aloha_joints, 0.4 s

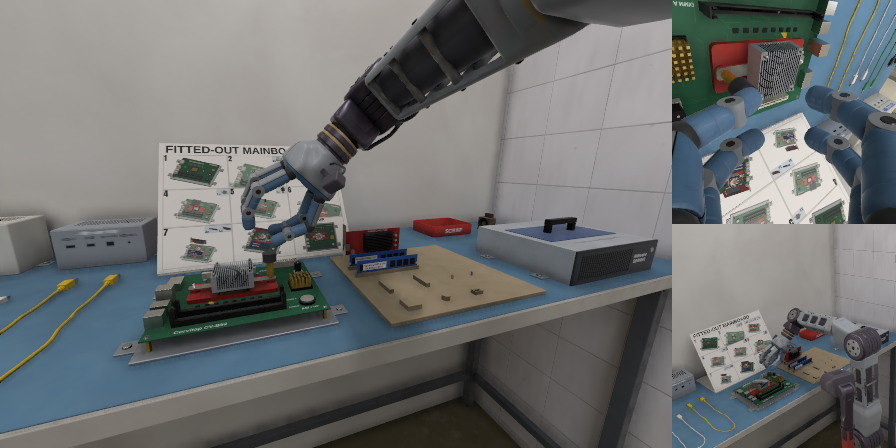R joints 4 -5 99 43 79 -108, 718 136 126, 19 66 -73, -21 75 63, 32, tips 18 -24 147, 18 24 147, -18 24 146, -18 -25 146. Torso joints 39. Base. Head -19 12. Camera 305 160 214, 92 -32 -21, -32 -95 0
[0.077, -0.080, 1.722, 0.756, 1.378, -1.888, 0.25, 0.018, -0.024, 0.147, 0.018, 0.024, 0.147, -0.018, 0.024, 0.146, -0.018, -0.025, 0.146, 0.039, 0.000, 0.000, 0.000, -0.329, 0.217]

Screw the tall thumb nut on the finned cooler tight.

[-0.042, -0.027, 1.574, 0.505, 1.456, -2.275, 0.25, 0.018, -0.024, 0.147, 0.018, 0.025, 0.146, -0.018, 0.025, 0.146, -0.018, -0.025, 0.146, 0.039, 0.000, 0.000, 0.000, -0.329, 0.218]
